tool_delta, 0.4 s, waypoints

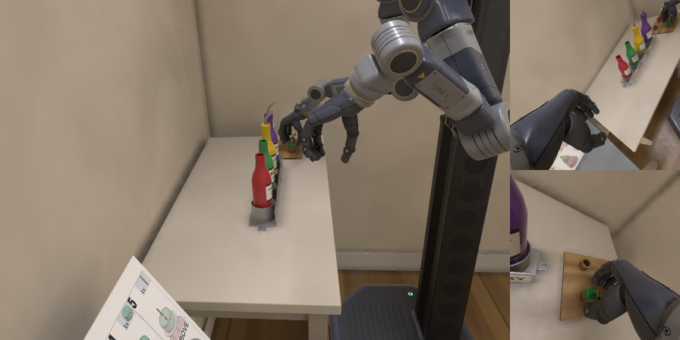R 100 622 1501, 1 100 0, -80 1 59, 45, tips 15 17 124, 22 76 126, 4 77 125, -13 77 122, -28 79 109. L 128 340 747, 0 100 0, 82 0 -57, 37, tips 15 -20 124, 21 -73 126, 4 -73 126, -12 -73 122, -27 -75 109. Base. Camera 675, -3 44 90, 100 7 0

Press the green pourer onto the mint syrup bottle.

R500500507499500500501t500500500i500500500l500500500 L500500500500500500501t500500500i500499500m500500500r500500500l500500500 B500500500
